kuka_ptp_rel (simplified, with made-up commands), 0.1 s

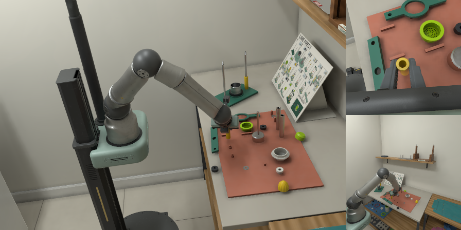R joints 54 41 38 115 27 39 -119, 502 -43 85, 18 63 -75, 96 -28 0, 18. Torso joints 551. Base. Camera 310 -1445 1086, -2 84 -54, 99 -6 -13

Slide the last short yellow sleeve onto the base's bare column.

PTP_REL {A1 -1.25, A2 -2.86, A3 0.63, A4 -0.23, A5 1.07, A6 1.83, A7 1.68}
GRIP(0.0)
